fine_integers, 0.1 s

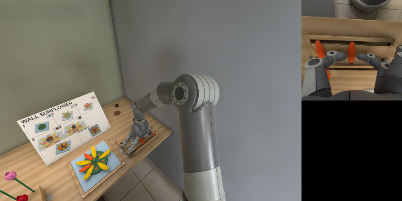R 560 148 27, -2 2 -100, -60 80 3, 29, tips 0 -27 158, 30 125 157, 0 25 161, -30 123 159. Base. Camera 26 146 751, 80 -10 -60, -13 -99 0
55965,14756,2652,9856,-29721,-411,2855,0,-2728,15799,3034,12494,15665,0,2457,16066,-3034,12299,15860,0,0,0

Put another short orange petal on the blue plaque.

55970,14790,2643,9820,-29732,-415,2664,0,-2521,15801,3034,12516,15629,0,2212,16061,-3034,12515,15712,2,0,3
